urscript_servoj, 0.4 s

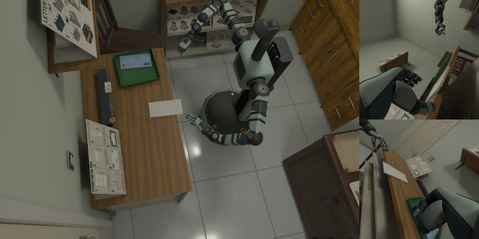R joints 96 83 94 129 41 2 -80, 467 -220 958, 28 22 -94, 74 58 35, 0, tips 18 37 67, 14 40 105, 5 36 62, -8 33 55. L joints 98 71 30 105 -48 -21 -110, 490 233 862, 59 -54 -60, -30 54 -78, 57, tips 12 -6 104, 18 -73 105, 3 -77 105, -10 -77 102. Torso joints 654. Base. Camera 814 878 2589, -14 -35 -93, -98 19 7
servoj([1.6824, 1.4500, 1.6443, 2.2468, 0.7092, 0.0390, -1.3998]) # right
rq_move(255) # right
set_thumb([0.018, 0.037, 0.067]) # right
set_index([0.014, 0.040, 0.105]) # right
set_middle([0.005, 0.036, 0.062]) # right
set_ring([-0.008, 0.033, 0.055]) # right
servoj([1.7057, 1.2450, 0.5294, 1.8388, -0.8325, -0.3646, -1.9167]) # left
rq_move(74) # left
set_thumb([0.012, -0.006, 0.104]) # left
set_index([0.018, -0.073, 0.105]) # left
set_middle([0.003, -0.077, 0.105]) # left
set_ring([-0.010, -0.077, 0.102]) # left
set_torso([0.654])
set_base([0.000, 0.000, 0.0000])

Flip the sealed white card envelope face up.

servoj([1.6828, 1.4523, 1.6448, 2.2489, 0.7088, 0.0381, -1.3996]) # right
set_thumb([0.018, 0.037, 0.068]) # right
set_index([0.014, 0.040, 0.104]) # right
set_middle([0.005, 0.037, 0.063]) # right
set_ring([-0.008, 0.033, 0.056]) # right
servoj([1.0966, 0.9240, 0.8255, 1.4042, -1.4391, -0.4350, -1.8224]) # left
rq_move(146) # left
set_thumb([0.013, -0.016, 0.104]) # left
set_index([0.018, -0.062, 0.105]) # left
set_middle([0.003, -0.062, 0.105]) # left
set_ring([-0.010, -0.063, 0.102]) # left
